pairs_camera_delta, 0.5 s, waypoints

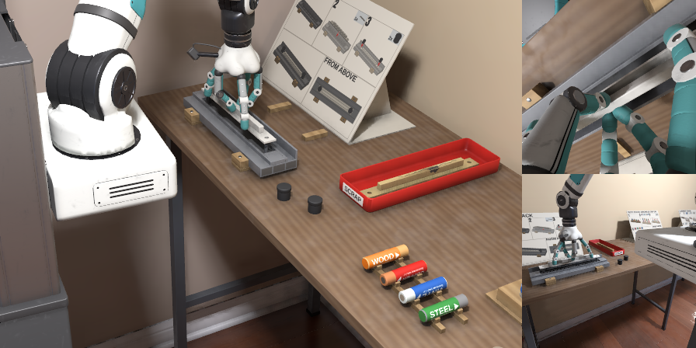R -53 -154 1946, -2 86 52, 87 -24 43, 8, tips 0 -11 146, 88 -28 145, 7 10 145, -7 10 146, -89 -29 145. Camera 1812, 2 -86 -51

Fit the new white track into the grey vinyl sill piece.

position x=-1 y=+13 z=+7 grip=-2 thumb thumb_x=+0 thumb_y=+24 thumb_z=-18 index index_x=+0 index_y=+0 index_z=+0 middle middle_x=-10 middle_y=-21 middle_z=-15 ring ring_x=+10 ring_y=-20 ring_z=-15 little little_x=+0 little_y=+0 little_z=+0
